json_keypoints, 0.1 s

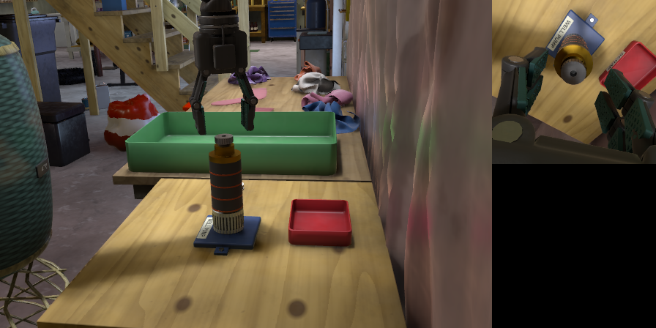R 605 -197 215, 0 0 -100, 98 19 0, 68. Base. Camera 645 -1019 418, 0 95 -33, 100 -1 -4
{"arm": {"points": [605.3, -196.5, 334.6, 562.2, -205.1, 214.7, 648.1, -188.2, 214.5]}, "base": [0.0, 0.0, 0.000]}

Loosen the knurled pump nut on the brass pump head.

{"arm": {"points": [606.5, -196.8, 333.3, 571.9, -196.9, 213.4, 640.5, -196.7, 213.3]}}
